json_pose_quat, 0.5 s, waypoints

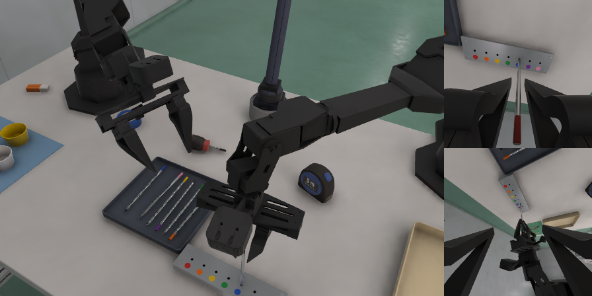R 430 -57 207, 33 61 -72, -87 50 2, 66. L 502 91 110, 20 -2 -98, 4 100 -1, 18. Camera 841 185 637, -70 -26 -66, -35 94 0
{"right": {"position": [0.430, -0.057, 0.207], "rotation": [0.320, -0.462, 0.804, 0.195], "gripper": 0.066}, "left": {"position": [0.502, 0.091, 0.110], "rotation": [0.103, 0.017, 0.994, -0.008], "gripper": 0.018}}

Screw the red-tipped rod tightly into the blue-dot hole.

{"right": {"rotation": [0.318, -0.462, 0.805, 0.193]}, "left": {"position": [0.501, 0.093, 0.108], "rotation": [0.101, -0.198, 0.975, 0.028], "gripper": 0.000}}
